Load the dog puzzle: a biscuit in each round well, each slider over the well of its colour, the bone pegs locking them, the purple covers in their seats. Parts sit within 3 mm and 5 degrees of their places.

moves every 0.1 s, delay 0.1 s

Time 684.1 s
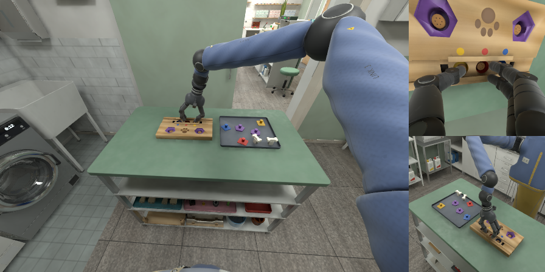C542 R477626431474597502404474506048t500464676i515535678m485535678e580511361

R499501496t500498501
R499501495t500497501
R499500495
Rt500496501
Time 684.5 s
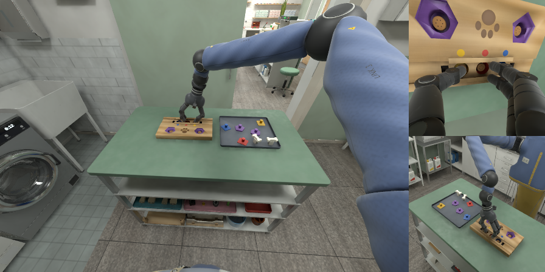C542 R477626430474597502404474506048t500465676i515535678m485535678e581511361

R499499497
R500491496t500496501
R501482493
R505481480t500499500
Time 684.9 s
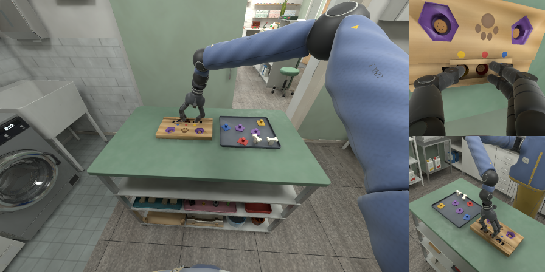C542 R478623428474597502404474506051t500461677i515535678m485535678e583509360

R509488465t500502500e524490491
R513495456
R513499456
R509509467
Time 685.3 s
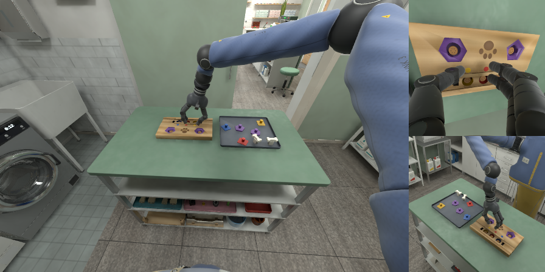C542 R482620413474596503404474506050t500463677i515535678m485535678e595506356

R504516479
R501516490
R500510497
R499504499e498501501
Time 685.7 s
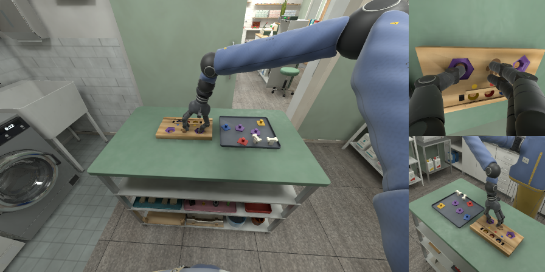C542 R484626408474597502404474506049t500464677i515535678m485535678e598509356

Rt500499500e497501501
Rt500498500
hold
Rt500497500
hold
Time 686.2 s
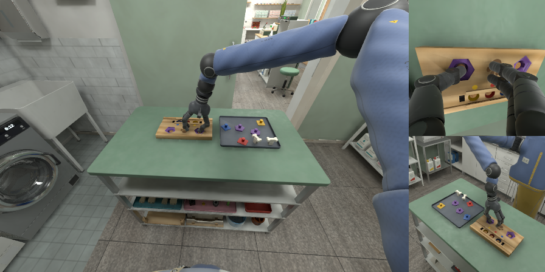C542 R484626408474597502404474506048t500465676i515535678m485535678e597508356

Rt500496501
R499501498
R498501497
hold
R498499499t500496502
R495489499
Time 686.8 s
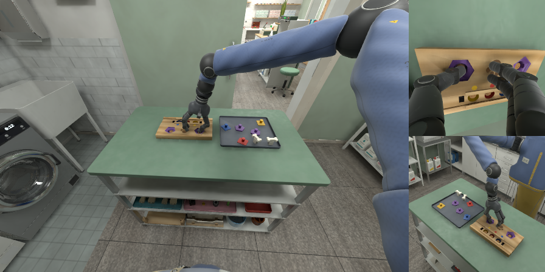C542 R483626407474597502404474506049t500464676i515535678m485535678e597508356

R489480500
R472481501t500501500
R455491502t500502499e461499511
R444498503e451502513
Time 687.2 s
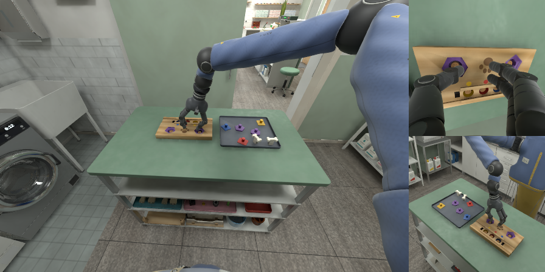C542 R476620408474596502404474506052t500461678i515535678m485535678e588506357

R443499503e450504512
R445499502t500501500e451507510
R447499502e452509509
R455506502e459510507
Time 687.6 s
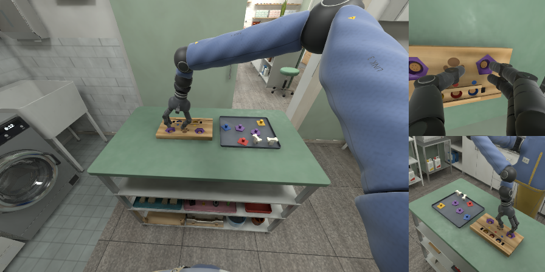C542 R454620409474597501404474506050t500463677i515535678m485535678e568507361

R466513502e468514507
R482515501e483514505
R494512499
R500506499
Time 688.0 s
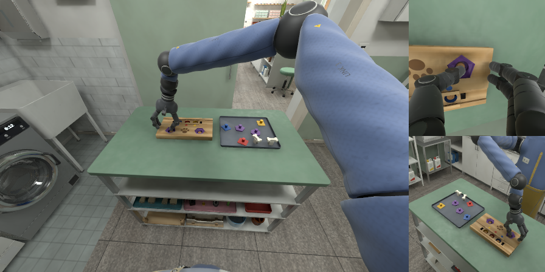C542 R442625410474597501404474506049t500463677i515535678m485535678e560511363

hold
Rt500498500
Rt500497500
hold
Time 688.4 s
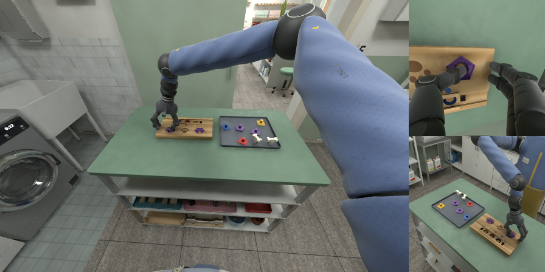C542 R442626410474597502404474506048t500465676i515535678m485535678e559511363

Rt500496501
hold
R498501498
R497501498t500496501
R497501498t500496501
